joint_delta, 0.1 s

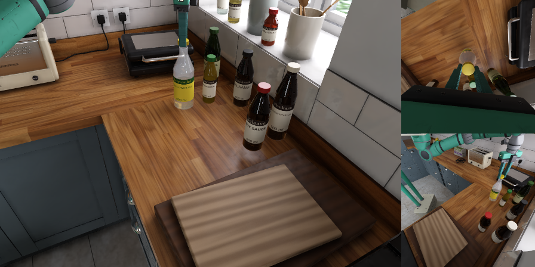R joints 0 108 91 52 75 100 -159, 728 -322 1183, 0 0 -100, 96 26 0, 37. Camera -189 -675 1589, 73 22 -65, 31 -95 3

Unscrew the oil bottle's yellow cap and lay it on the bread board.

R504505499494498505503490
